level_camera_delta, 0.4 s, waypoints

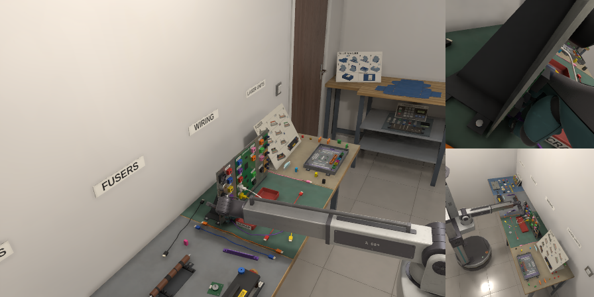R -32 1098 1305, -13 98 15, 51 -6 86, 0, tips 16 35 121, 16 61 122, 7 33 80, -8 30 72, -16 31 63. Base. Camera 1964, -3 47 88, 100 6 0

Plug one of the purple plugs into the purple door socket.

R505484493501500502500t501509497i501492498m500499494r500498494l500499496 B500500500
